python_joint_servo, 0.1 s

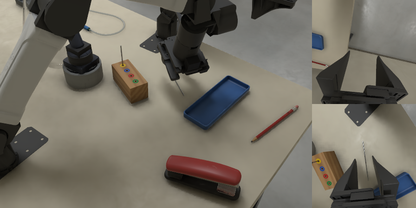R joints 62 40 72 65 68 95, 182 147 57, -30 21 -93, 54 84 2, 44. L joints -16 6 97 77 92 -17, 304 390 128, 1 3 -100, 0 100 3, 75. Camera 556 -427 555, -43 58 -70, 81 59 0
right.servo_j([1.079, 0.690, 1.263, 1.139, 1.193, 1.654])
right.gripper.move(0.044)
left.servo_j([-0.287, 0.101, 1.692, 1.335, 1.598, -0.291])
left.gripper.move(0.075)

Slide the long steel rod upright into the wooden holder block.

right.servo_j([1.079, 0.690, 1.262, 1.147, 1.185, 1.666])
